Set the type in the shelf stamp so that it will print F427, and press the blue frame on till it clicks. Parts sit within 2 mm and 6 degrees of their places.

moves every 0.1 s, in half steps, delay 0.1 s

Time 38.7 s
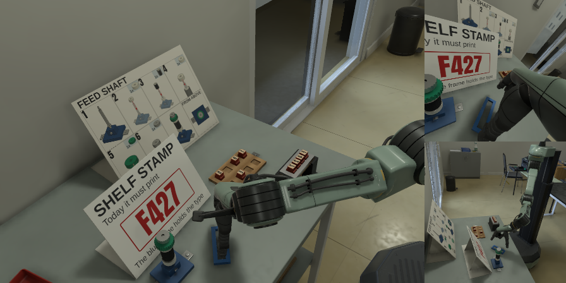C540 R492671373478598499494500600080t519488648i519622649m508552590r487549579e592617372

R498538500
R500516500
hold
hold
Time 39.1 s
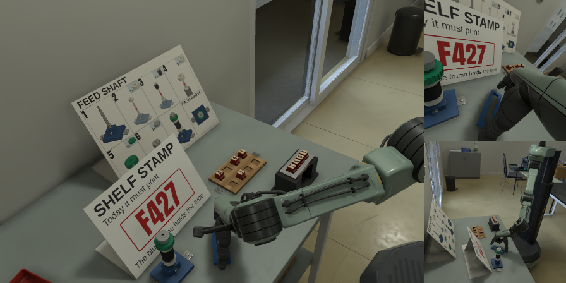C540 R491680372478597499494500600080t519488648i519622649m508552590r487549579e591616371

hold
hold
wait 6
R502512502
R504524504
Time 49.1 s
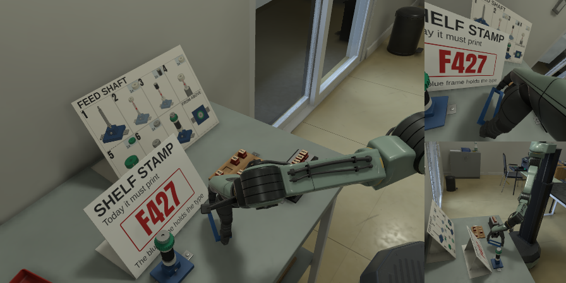C540 R491672381482598495472500596067t519498649i519614650m508554576r486551568e597619379

R506458506504464500500
R510460508502466500500
R514464512502466500500
R520470517502466500500
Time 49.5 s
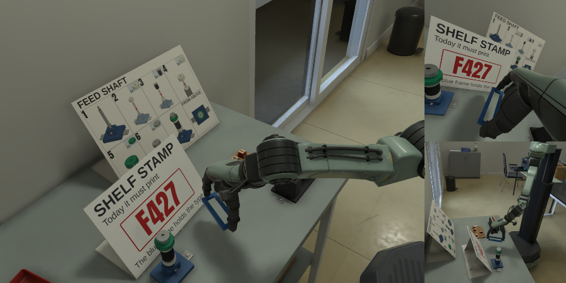C540 R492662382484598493447497585067t519498649i519614650m508554576r486551568e603627383

R525478521502466500500
R529484523502464500500
R533490527502464500500
R533496527502466500500
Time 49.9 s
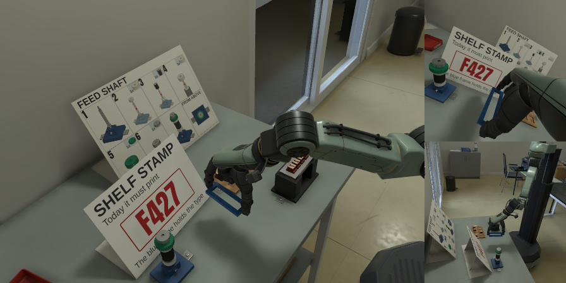C540 R498657386486599491426495567067t519498649i519614650m508554576r486551568e610634389

R533500527502466500500
R533500527502466500500
R533500525502466500500
R533500525502466500500
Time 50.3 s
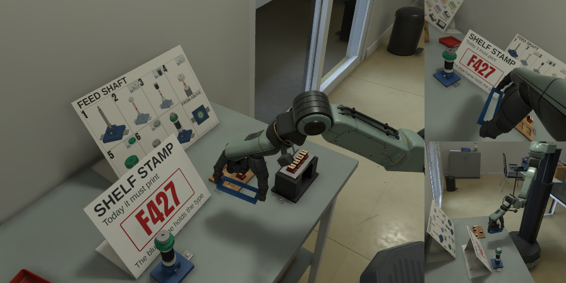C540 R506656392488599490411494545067t519498649i519614650m508554576r486551568e618641396

R533500527502466500500
R533502527502466498500
R531500527502466498500
R531500527502464500500
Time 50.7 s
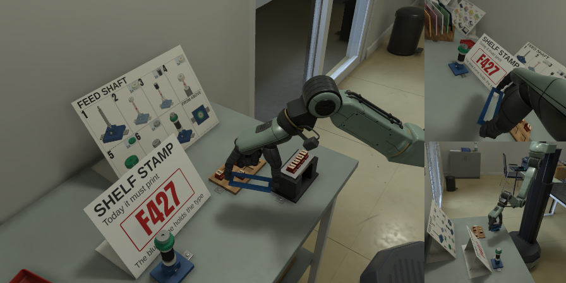C540 R513656398491599489402493519067t519498649i519614650m508554576r486551568e624644402

R533500527500464500500
R533500525500466498500
R533500525502466498500
R533500527502466498500
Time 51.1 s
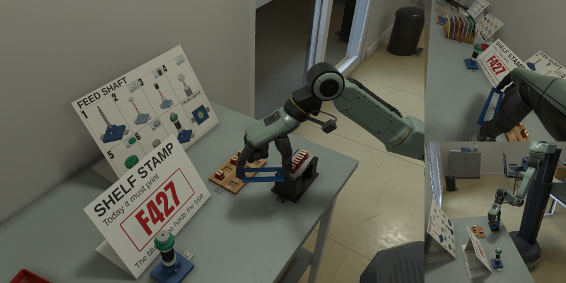C540 R521656404494599489401493492067t519498649i519614650m508554576r486551568e628646407

R533500527502466498500
R531500525502466500500
R531500525502466500500
R533500525502466498500
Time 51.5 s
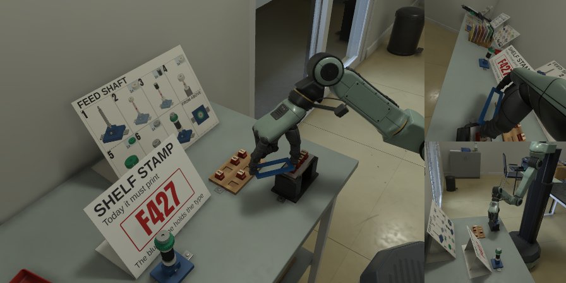C540 R528656409496599490405493469067t519498649i519614650m508554576r486551568e629646412

R533500527502466498500
R533500527502464498500
R533500525502464498500
R531500525504466498500
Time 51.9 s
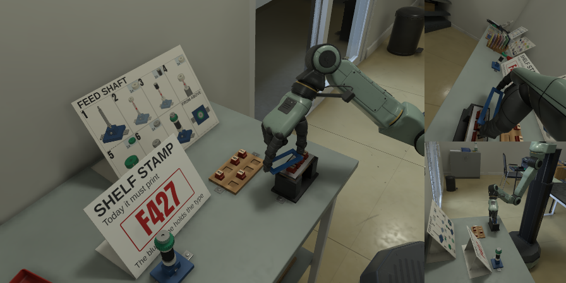C540 R536656415499600491419494441067t519498649i519614650m508554576r486551568e628645417

R533504525504470498500
R533506525502474498500
R527512521500484498500
R520516515
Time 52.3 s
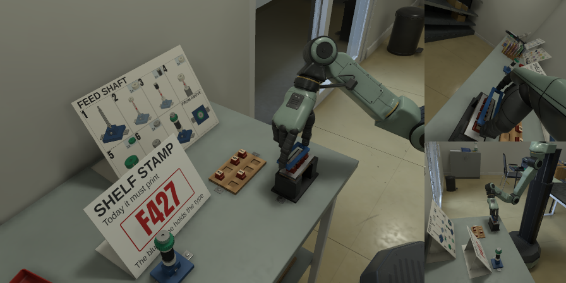C540 R544657421500600494436495424067t519498649i519614650m508554576r486551568e628644421

R510512506
R502504502
R500500500500500498500
hold
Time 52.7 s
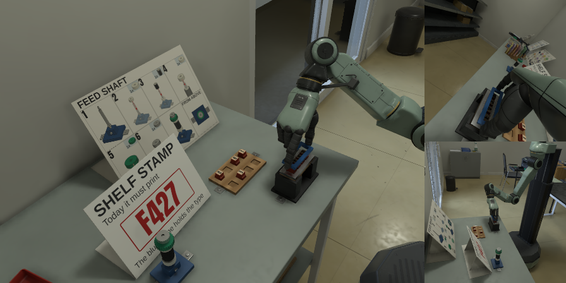C540 R546659423501600493437495422067t519498649i519614650m508554576r486551568e629644421

hold
R500500500
R500502498500500498500
R502504496500500496500
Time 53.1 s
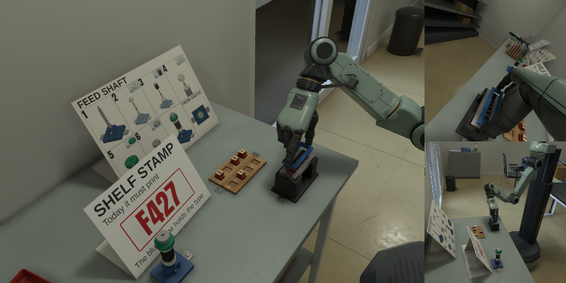C540 R546660423502600493437496422067t519498649i519614650m508554576r486551568e629644421

R500508494
R498510496
R498508498502500498500
R498506498506500496500
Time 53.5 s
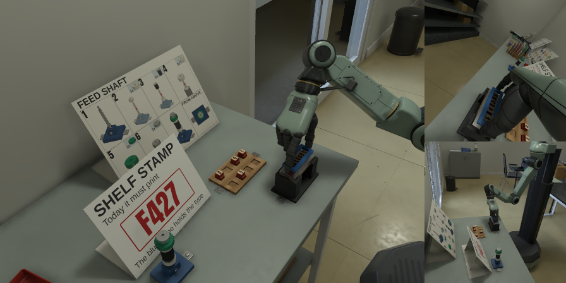C540 R546661422504600493437497422067t519498649i519614650m508554576r486551568e629644421

R498506500506500496500
R496508502
R496508504494500494500
R496508506484500482500
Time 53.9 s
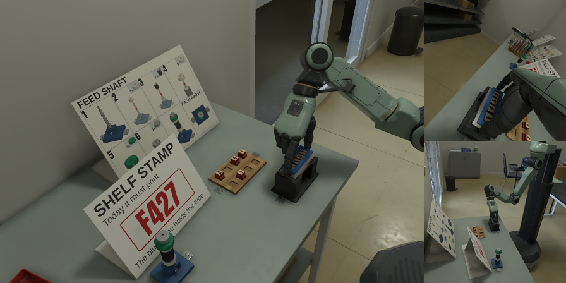C540 R546663422507600496437501422067t519498649i519614650m508554576r486551568e628644420

R496508506484500482500
R496508502492502490500
R500506498
hold
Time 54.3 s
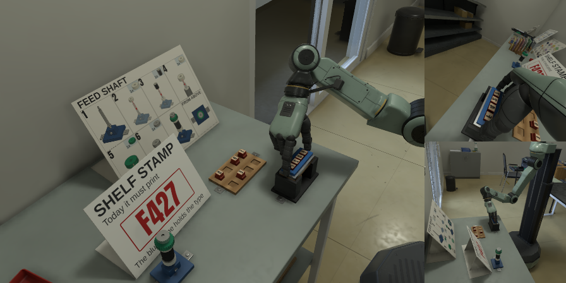C540 R546665422518598487437501423067t520498649i520614650m508554576r486551568e624641423

hold
Rt502535500r500501500
hold
R500506500t503543498i503457498
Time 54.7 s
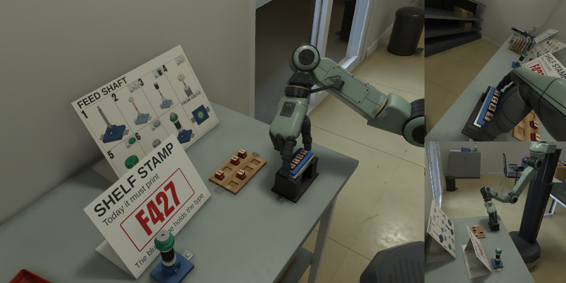C540 R546665422517598488437501423067t520498649i520614650m508554576r486552568e624641423

R500510500t503545497i503456497
R500514500i503455497
R500518500
R502522500500500500500
R502526500
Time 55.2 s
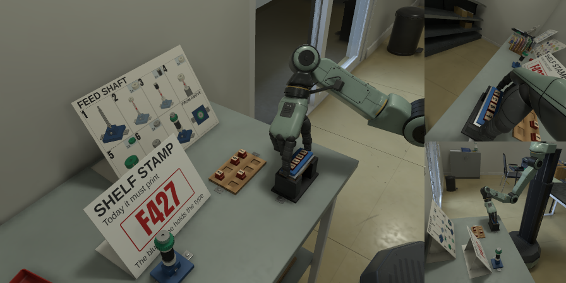C540 R546665423517598487437501422067t521498649i520614650m508554576r486552568e624641423

R500530500
R500532500
R502536500
R502538498
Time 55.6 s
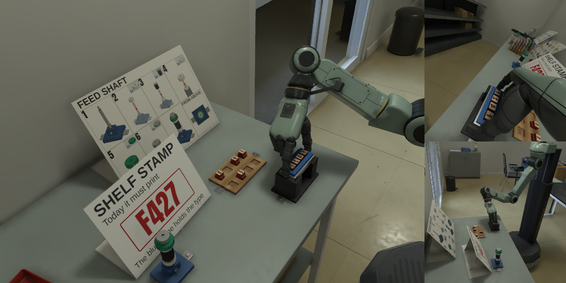C540 R546666423516598487437500422067t522498649i520614650m508554576r486552568e624641423

R494504500500500500500
hold
hold
hold
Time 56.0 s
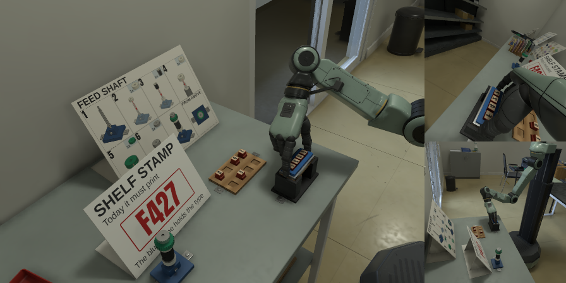C540 R545666423515598486438499422067t523497649i520613650m508554576r486552568e624641424

hold
hold
R498502500500500500500
Rt498546497i503457497
